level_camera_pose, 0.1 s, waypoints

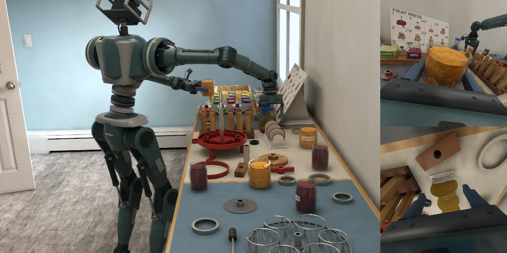R 367 615 2157, 0 97 -26, 100 0 -1, 90. L 80 528 2564, 90 10 -42, -42 0 -91, 80. Base. Camera 699, -1 28 96, 100 5 0
R592654789500597474600500499090 L520632891590510458458500409080 B500500500

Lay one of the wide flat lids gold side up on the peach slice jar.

R592661789500597475600500499090 L520632891590510457457500410070
